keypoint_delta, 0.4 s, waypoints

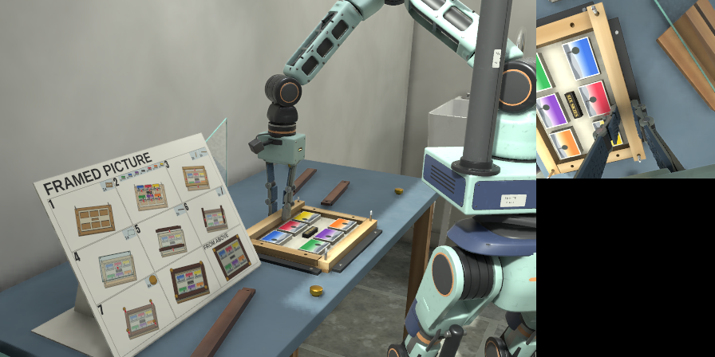R 37 472 1311, 0 100 0, -87 0 50, 23. Base. Camera 516, 1 29 96, 100 -2 0

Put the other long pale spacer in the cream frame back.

R500509500491500506509500495 B500500500
